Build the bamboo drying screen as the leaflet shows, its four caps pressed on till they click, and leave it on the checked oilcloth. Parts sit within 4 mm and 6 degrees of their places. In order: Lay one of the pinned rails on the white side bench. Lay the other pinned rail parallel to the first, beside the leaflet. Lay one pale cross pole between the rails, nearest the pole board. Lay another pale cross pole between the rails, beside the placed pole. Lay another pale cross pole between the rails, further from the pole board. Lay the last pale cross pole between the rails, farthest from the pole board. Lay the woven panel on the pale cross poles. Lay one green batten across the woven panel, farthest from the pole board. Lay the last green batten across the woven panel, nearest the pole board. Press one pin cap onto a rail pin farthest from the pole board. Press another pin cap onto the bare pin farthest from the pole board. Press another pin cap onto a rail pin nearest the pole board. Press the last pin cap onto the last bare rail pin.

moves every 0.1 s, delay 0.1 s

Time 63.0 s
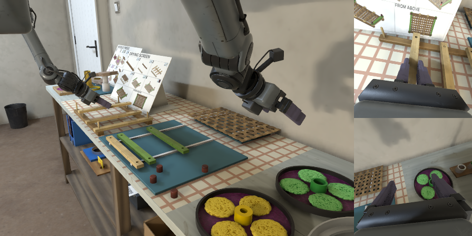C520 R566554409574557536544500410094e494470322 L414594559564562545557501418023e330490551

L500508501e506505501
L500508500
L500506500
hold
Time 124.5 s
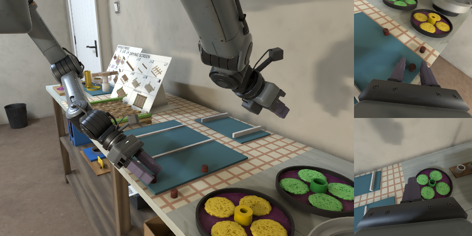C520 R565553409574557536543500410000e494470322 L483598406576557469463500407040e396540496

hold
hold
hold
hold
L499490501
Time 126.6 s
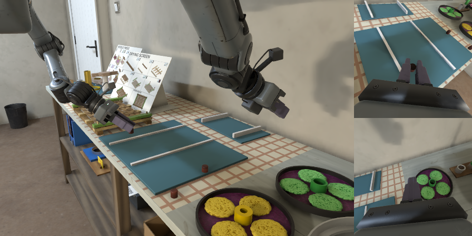C520 R565553409574557536543500410000e494470322 L456588475582557495494500400018e361522539

L481496550500493500500
L482496549500493500500
L481497549500493500500
L481497550500493500500
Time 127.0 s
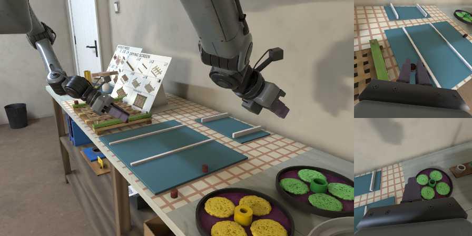C520 R565553409574557536543500410000e494470322 L448586497582557503504500400018e349510547

L481496550500493500500
L481496550500493500500
L480497550501493500500
L480498550501493500500
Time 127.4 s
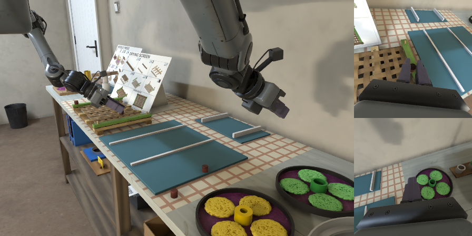C520 R565553409574557536543500410000e494470322 L439585518581557512515499401018e339498551

L480498550500493500500
L480498550500493500500
L481498550500493500500
L481499550500493500500
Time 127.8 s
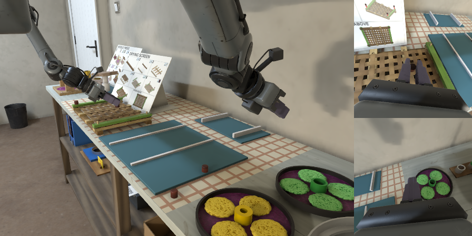C520 R565553409574557536543500410000e494470322 L430584541580557521525500403018e331488552

L480499550500493500500
L480499550500493500500
L480500550500493500500
L480501549500493500500
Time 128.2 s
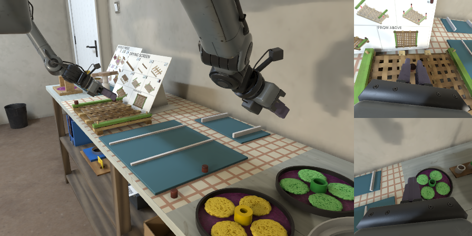C520 R565553409574557536543500410000e494470322 L422583563577557529535500406018e327481552

L481500548500494500500
L483500543500494500500
L485500537501495501500
L488500527501496501500
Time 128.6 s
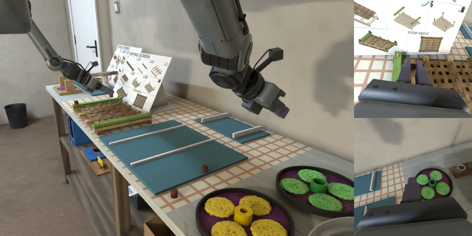C520 R565553409574557536543500410000e494470322 L414583583574557536544499410018e325478552

L492500519500497500500
L496500510
hold
hold
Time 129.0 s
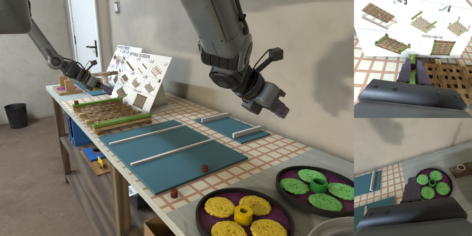C520 R565553409574557536543500410000e494470322 L410583592572557539548500412018e325478552

hold
L507502503
L514503507
L518503509500499500500
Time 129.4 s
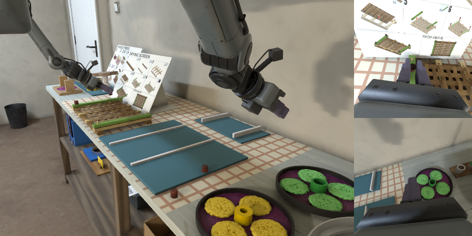C520 R565553409574557535543500410000e494470322 L412584593572557539548500412018e326478552

L518503510e512507504
L515502508
L512501506
L505502503
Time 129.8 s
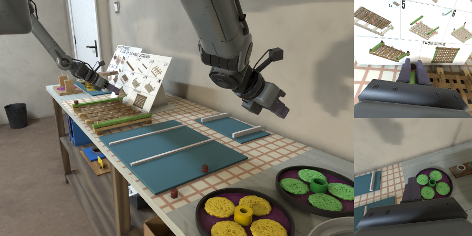C520 R566553409574557535543500410000e494471322 L419585597572557540548500413018e330482553

hold
L500502500
L500504500
L500505500
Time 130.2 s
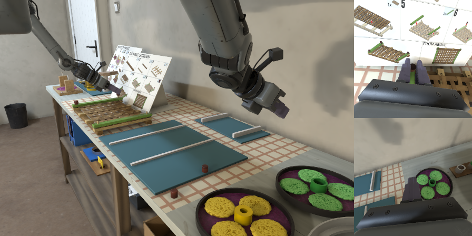C520 R565553409574557536543500410000e494471322 L420586598572557540548500412018e331483553

L500505500
hold
hold
hold
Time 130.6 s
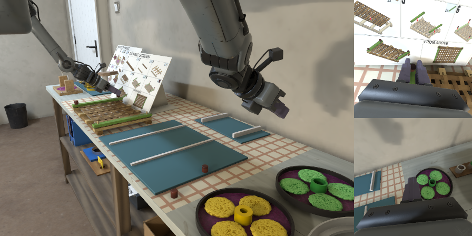C520 R565553409574557535543500410000e494471322 L420587598572557540549500413018e332484553

L500504500
L500508499
L500509499
L500510499
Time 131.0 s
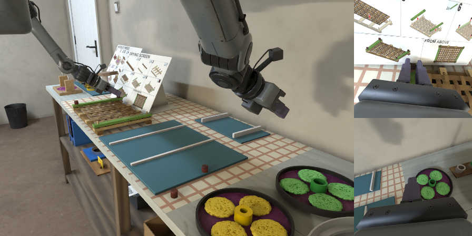C520 R565553409574557536543500410000e494471322 L420588598572556540548500413018e333485553

L500510499
hold
L499504499
L499501499
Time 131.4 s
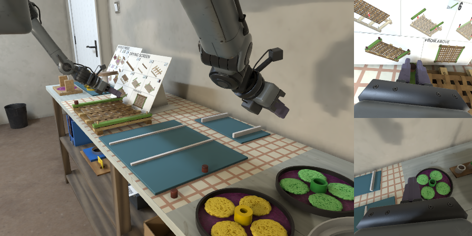C520 R565553409574557536543500410000e494471322 L420589598573556540548500412018e333486553

L500498499
L500495499
hold
L500497501
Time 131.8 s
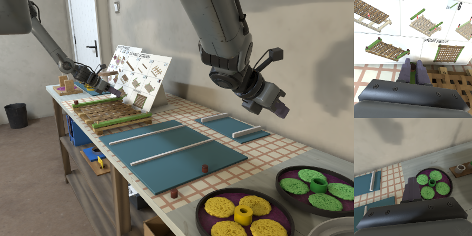C520 R565553409574557535543500410000e494471322 L420588597572557540548500412018e333485553

hold
hold
L500501501
L500503501500500500516
L500503500
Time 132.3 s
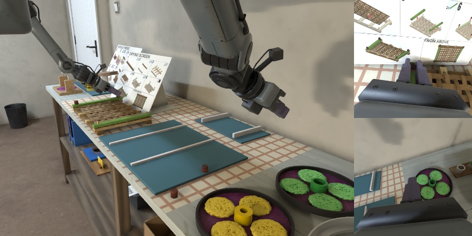C520 R565553409574557535543500410000e494471322 L420589598572557540548500412018e333485553

hold
hold
hold
hold
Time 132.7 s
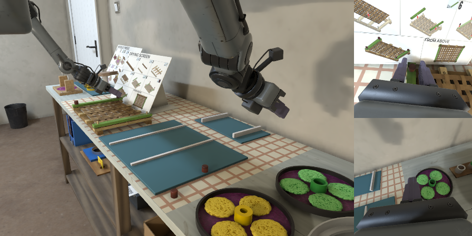C520 R565553409574557535543500410000e494471322 L420589598572557540548500412034e333485553

hold
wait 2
L501490499
L504481495
L511484482500502500500
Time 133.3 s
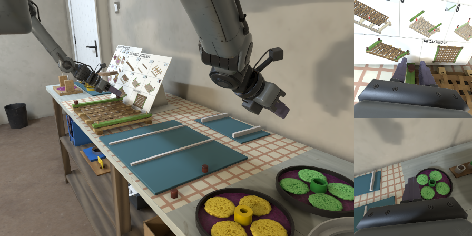C520 R565553409574557535543500410000e494471322 L420586597572557540548500413034e332484553

L519493467500504500500
L525499456500505500500
L527500453500506499500
L527500452500506499500
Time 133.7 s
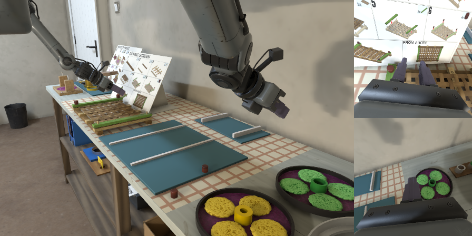C520 R565553409574557535543500410000e494471322 L429583582574557535543500410034e331482553

L527500452500505500500
L528500452500505500500
L527500453500506500500e516513501
L527501453500506500500e518514501
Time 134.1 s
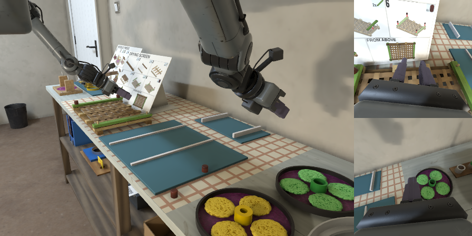C520 R565553409574557535543500410000e494471322 L441583561577557529535500407034e335488554

L528501453500505499506e520517500
L527502452499505500500
L527501452499506500500
L526502453500506500500
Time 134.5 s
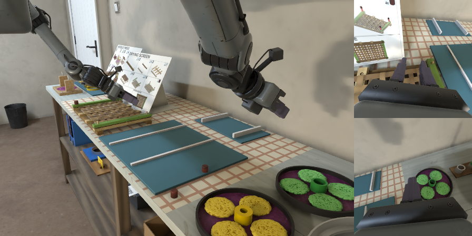C520 R565553409574557535543500410000e494470322 L453584540579557523528500404040e344495554

L526502453500505500500
L527503453500505500500
L527503453500506499500
L527503452500506499500e531522489
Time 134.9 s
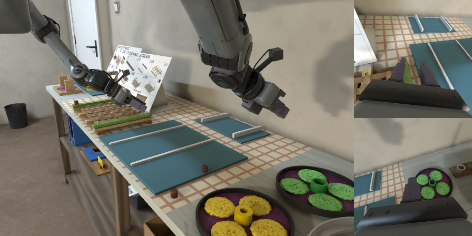C520 R565553409574557535543500410000e494470322 L464585519581557516520500402040e354505551

L526503453500505500500
L527502453500505500500
L526503453500505500500
L526503452500506500500
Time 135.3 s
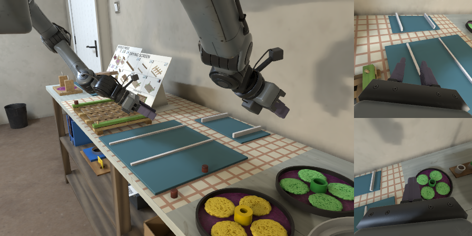C520 R565553409574557535543500410000e494470322 L476586499582556510511500401040e368514545

L526503453500506500500
L527502453500506500500
L526503453500505500500
L526502453500505500500e533511474
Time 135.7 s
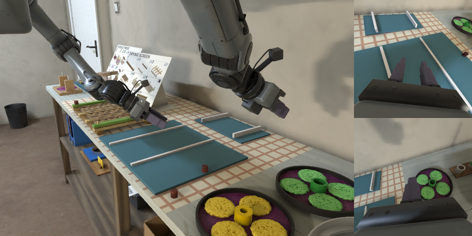C520 R565553409574557535543500410000e494470322 L488587478583556502503500400040e381523536

L526502452499506500500
L527502453499506500500
L526502453500505500500
L526501452500505500500
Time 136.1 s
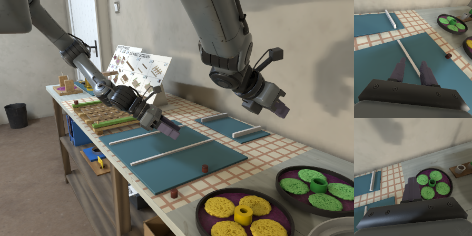C520 R565553409574557535543500410000e494470322 L500588457583556495495500400040e395527523

L526501452500505500500
L526501453500506500500
L525502454500506500500
L522501459500505500500
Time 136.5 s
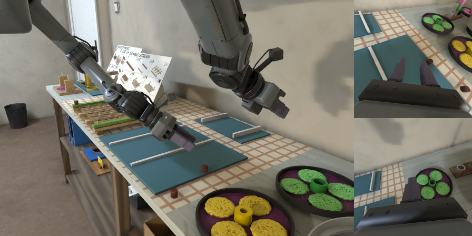C520 R565553409574557535543500410000e494470322 L511589436582556489486500401040e407530507

L519501465500504500500
L514501474500503500500
L510500482500502500500
L505500492
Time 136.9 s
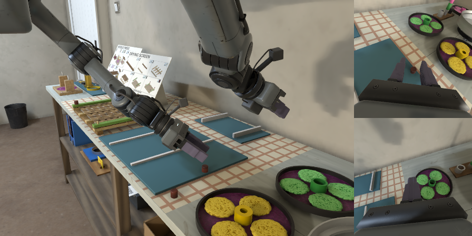C520 R566553409574557535543500410000e494470322 L519590422582556484481500402040e415529493

L501500498
hold
hold
hold
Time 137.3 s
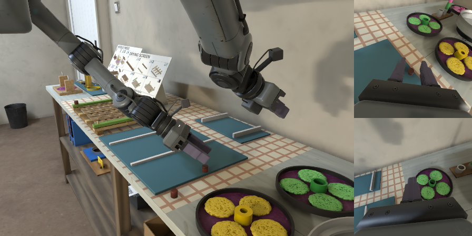C520 R565553409574557536543500410000e494470322 L520590421581556484481500402040e416529491

hold
L500508500
L500516500
L500518499
L500516499
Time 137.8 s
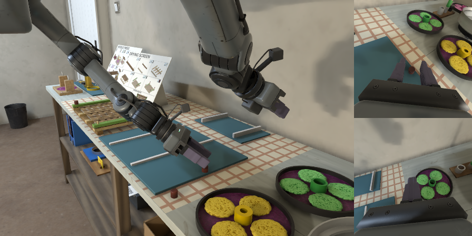C520 R565553409574557535543500410000e494470322 L520594421581556484481500402040e416529489

L500510500
hold
hold
L500500500500501500460
hold
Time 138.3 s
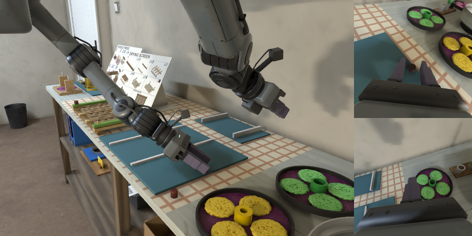C520 R565553409574557535543500410000e494470322 L520597420581556484481500402040e416530486

hold
hold
hold
hold
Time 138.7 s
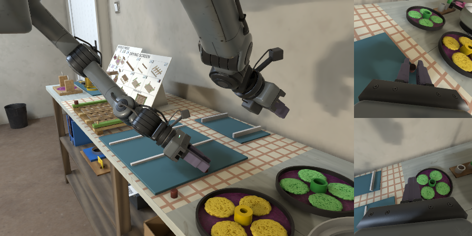C520 R565553409574557536543500410000e494470322 L520598420581556483480500402019e416530487

hold
hold
L499490501
L495480503
L484482512500499500500
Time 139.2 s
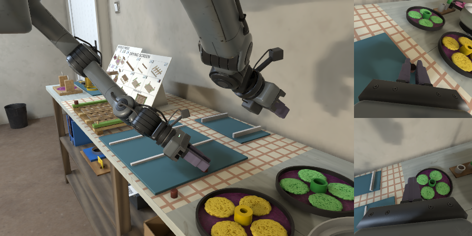C520 R565553409574557535543500410000e494470322 L520596420581556483480500402018e416530488

L472489521e482505536
L463492527e476505541
L459493529
L458494530
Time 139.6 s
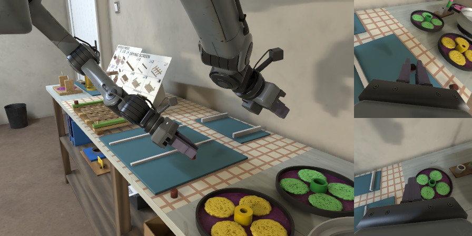C520 R565553409574557536543500410000e494471322 L509590428581556484481500402018e409531503

L458494530500499499500
L458494530
L458494530500499500500
L459494530
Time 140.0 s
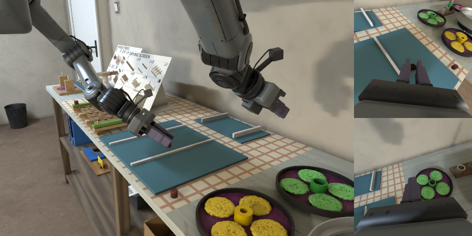C520 R565553409574557536543500410000e494470322 L490587441582555484481500402018e397529520

L459495530
L458495530500499500500
L457495530
L458495529
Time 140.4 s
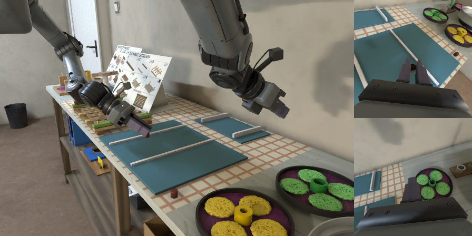C520 R565553409574557536543500410000e494470322 L471584455582556485482500402018e383524534

L459496530
L458497530500499500500
L458498530e462479518
L458499530e463477515
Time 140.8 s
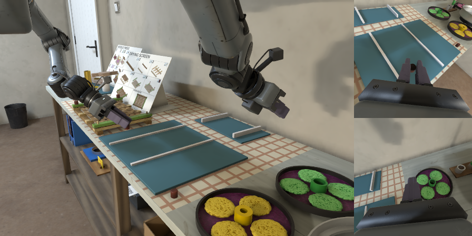C520 R566553409574557536543500410000e494470322 L453582468582556486483500401018e366517543

L459499530500499499500e462475514
L458500530e462474511
L458502530e463472509
L458502529e465471506
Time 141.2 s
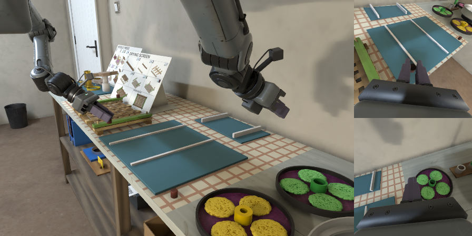C520 R565553409574557536543500410000e494470322 L434581481582555487484500401018e349506550

L460503529500499500500e464472503
L464503526e467476499
L469503522
L477502517
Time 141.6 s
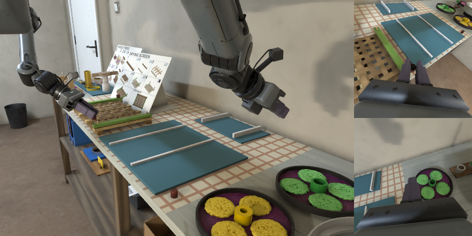C520 R565553409574557536543500410000e494471322 L417582493582555488485500401018e334494551

L485502511
L492501505
hold
hold
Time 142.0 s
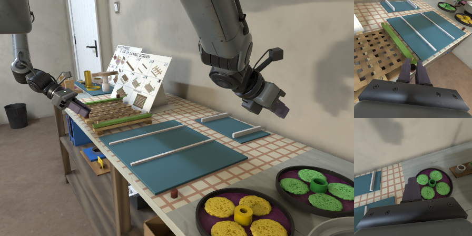C520 R565553409574557536543500410000e494470322 L409583499582555488485500401018e329488551

hold
L508501499
L516503498
L521503497
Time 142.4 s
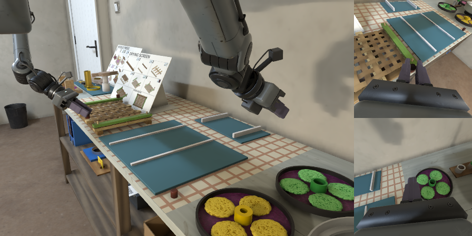C520 R565553409574557535543500410000e494470322 L411583499583555488485500401018e329489551

L521503497500500501500
L518502497
L513502498
L507501499
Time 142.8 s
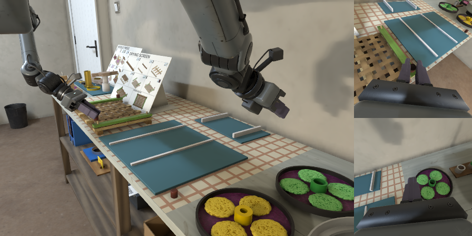C520 R565553409574557535543500410000e494470322 L420585497582556488485500401018e334493551

hold
L500502500
L500504500
L500505499
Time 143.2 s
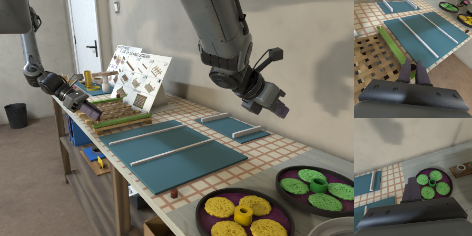C520 R565553409574557536543500410000e494470322 L421585497582556488485500401018e335494551

L499505500
L499504500
hold
hold
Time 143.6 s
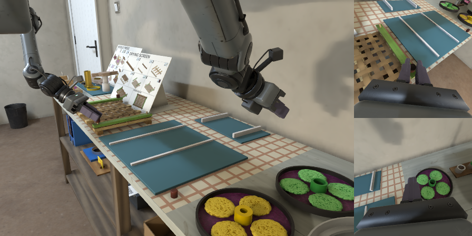C520 R565553409574557535543500410000e494470322 L420587497582556488485500401018e336495551

L501500500500501500500
hold
hold
L500503500
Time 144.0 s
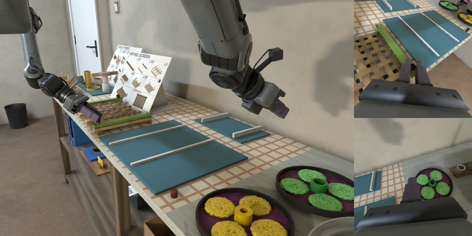C520 R565553409574557536543500410000e494470322 L421587497582556487484500401018e336495551

L500507500
L500509500
L500508500
L500508499
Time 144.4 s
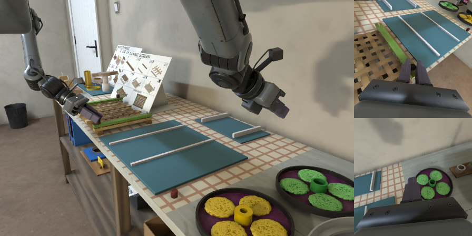C520 R565553409574557536543500410000e494470322 L421589497583555487484499401018e336497551

hold
L500503499
L500500500
L500497500
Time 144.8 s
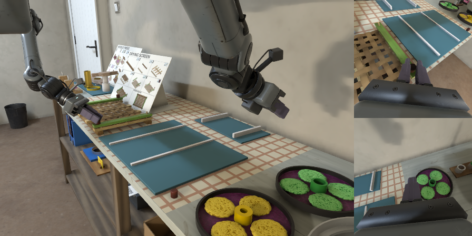C520 R565553409574557535543500410000e494470322 L421589497582555487484500401018e337497551

L501494500
L501494500
hold
hold
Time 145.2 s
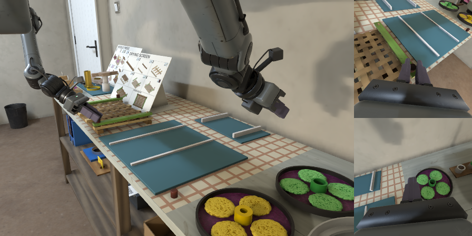C520 R565553409574557536543500410000e494470322 L421588497582556487484499401018e336496551

hold
L500502500
L500504500
L499505500
L499504501500500500516
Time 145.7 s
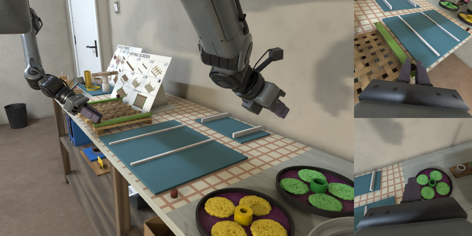C520 R565553409574557535543500410000e494470322 L421589497582556487484500401018e336496551

L500502501
hold
hold
L500501500
